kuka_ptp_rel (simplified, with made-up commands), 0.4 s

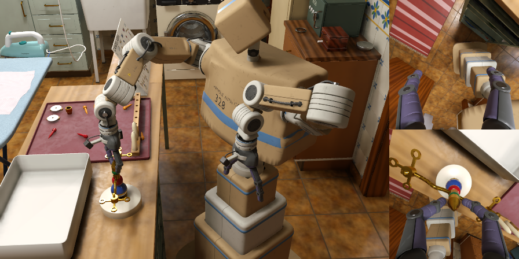R joints 116 -2 -131 59 -65 42 -113, 495 -149 984, 0 -1 -100, -10 -100 1, 31, tips 0 -24 146, 0 23 146. L joints 139 36 -111 140 -65 31 -76, 261 229 1040, 0 0 -100, 0 -100 0, 126, tips 0 75 146, 0 -74 147. Torso joints 500. Base. Camera 924 870 1894, -49 -65 -58, -79 61 -1

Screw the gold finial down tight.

R: PTP_REL {A1 3.17, A2 -0.23, A3 -6.70, A4 4.91, A5 10.64, A6 3.32, A7 -28.38}
R: GRIP(8.3)
R: SET_thumb({thumb_x 0.0, thumb_y 8.3, thumb_z 0.1})
R: SET_index({index_x 0.0, index_y -8.0, index_z 0.1})
